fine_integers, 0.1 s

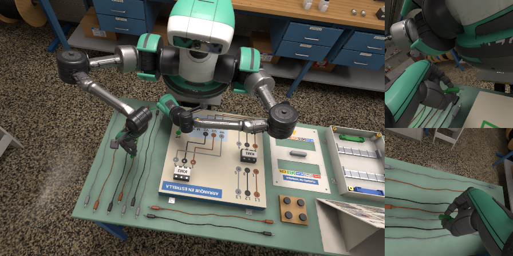R 454 -198 97, 21 24 -95, -38 -87 -30, 0, tips 16 36 124, 16 58 125, 6 45 63, -10 43 56, -22 42 51. L 200 -107 93, -43 -23 -87, 61 64 -47, 1, tips 15 -35 124, 17 -57 125, 7 -45 63, -10 -43 56, -22 -42 51. Base. Camera 817 21 875, -55 0 -83, -12 99 7
45355,-19764,9699,-27862,6100,-2307,30,1610,3646,12400,1641,5830,12523,626,4522,6295,-1041,4318,5605,-2225,4195,5097,19999,-10750,9300,-10791,-25457,5613,114,1529,-3471,12378,1682,-5651,12508,666,-4518,6278,-1003,-4266,5605,-2182,-4174,5105,0,0,0

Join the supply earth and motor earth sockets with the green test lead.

41793,-17547,10507,-26965,7900,892,0,1773,4868,12003,1825,4541,12048,624,4520,6275,-1050,4347,5570,-2189,4189,5102,20217,-7634,9832,-14017,-24972,6808,0,1638,-4702,11968,1830,-4431,12028,663,-4517,6263,-1022,-4257,5620,-2141,-4175,5101,5,2,0
